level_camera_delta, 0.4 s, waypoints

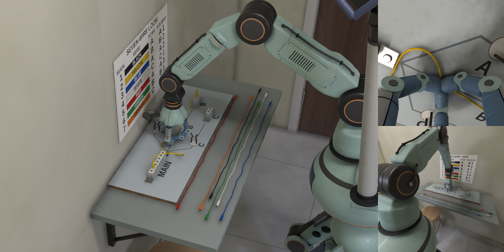R -33 1237 1530, 1 100 0, 33 0 94, 0, tips 0 -7 134, 7 4 134, -6 4 134. Base. Camera 1254, 1 61 79, 100 -2 0

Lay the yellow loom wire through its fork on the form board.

R511502530500500500500t500506496i493496495m506496495 B500500500
